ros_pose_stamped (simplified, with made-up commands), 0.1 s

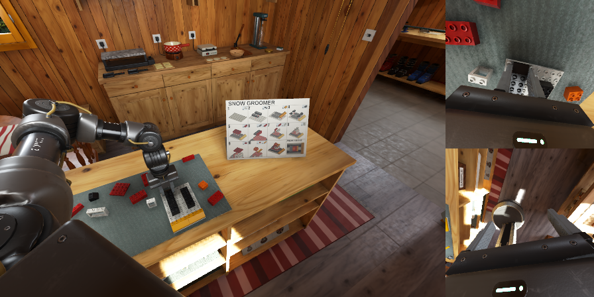R 460 -305 380, 0 0 -100, 0 -100 0, 110. L 419 462 33, 0 0 -100, 84 -55 0, 30. Base. Head 28 42. Camera 124 39 689, 66 35 -67, 47 -88 0
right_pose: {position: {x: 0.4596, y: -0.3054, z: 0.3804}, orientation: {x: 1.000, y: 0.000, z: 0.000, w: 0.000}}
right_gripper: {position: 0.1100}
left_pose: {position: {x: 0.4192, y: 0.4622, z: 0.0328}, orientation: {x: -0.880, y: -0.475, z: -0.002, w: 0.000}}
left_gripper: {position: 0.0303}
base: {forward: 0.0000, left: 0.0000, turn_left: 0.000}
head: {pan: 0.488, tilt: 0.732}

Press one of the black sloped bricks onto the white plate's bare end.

right_pose: {position: {x: 0.4596, y: -0.3054, z: 0.3808}, orientation: {x: 1.000, y: 0.000, z: 0.000, w: 0.000}}
left_pose: {position: {x: 0.4193, y: 0.4621, z: 0.0317}, orientation: {x: -0.880, y: -0.475, z: -0.001, w: 0.001}}
left_gripper: {position: 0.0196}
head: {pan: 0.486, tilt: 0.732}
